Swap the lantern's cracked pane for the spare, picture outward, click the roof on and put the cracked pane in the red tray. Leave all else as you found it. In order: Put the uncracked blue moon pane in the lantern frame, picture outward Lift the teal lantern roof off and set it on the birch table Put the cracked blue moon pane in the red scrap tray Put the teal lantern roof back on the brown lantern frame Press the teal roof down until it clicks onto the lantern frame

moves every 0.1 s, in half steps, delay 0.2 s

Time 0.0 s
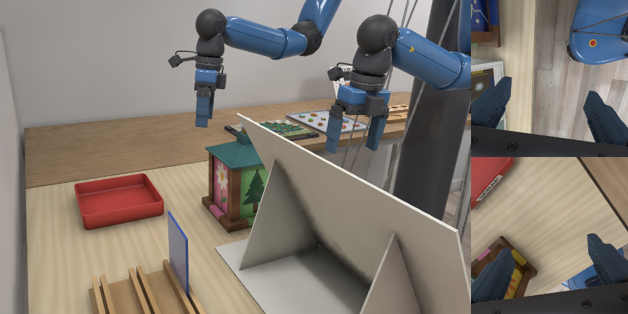C521 R483573495493600494507507600094e551524545 L564573449493600503594506534094e639534478

hold
R500494500 L500494500
R500480500e500482500 L500480500e500482500
R500462500e500464500 L500464500e500464500
R500454500e500456500 L500456500e500456500
R503458500e500458500 L501458502e500458500
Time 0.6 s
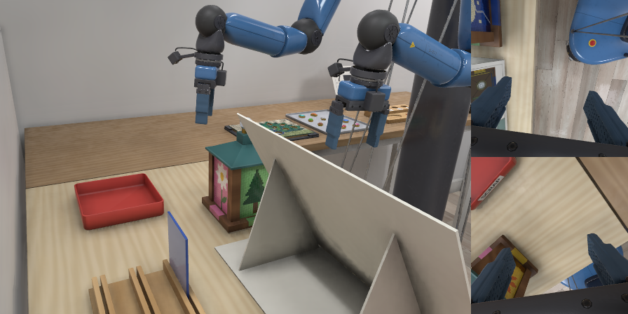C521 R483570495493600494507507600094e551523545 L564570449493600503594506534094e639532478

R500468500e500462500 L501466502e503460500
R500484500e500478500 L500484500e501476502
hold
hold
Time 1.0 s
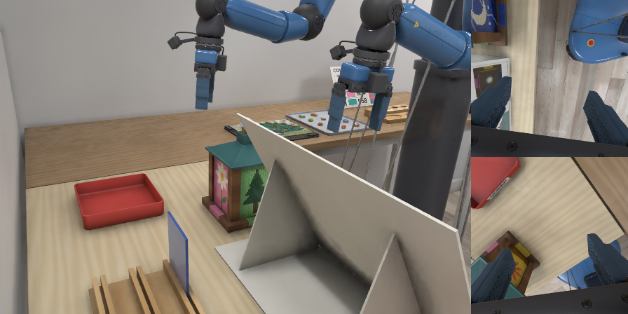C521 R483562495493600494507507600094e551514545 L564562449493600503594506534094e639523478

hold
hold
hold
B503502500
B509507500
